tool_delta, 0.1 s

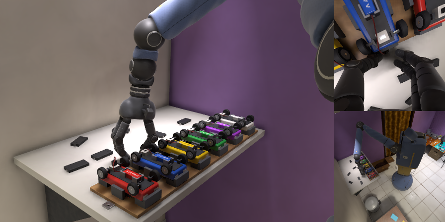R -92 396 797, -10 98 -14, -89 -15 -42, 30, tips 0 -29 178, 15 24 178, -15 23 178. Base. Camera 1231, 1 31 95, 100 -3 0

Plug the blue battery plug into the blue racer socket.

R504505501498500492503t500498500i500500500m500500500 B500500500
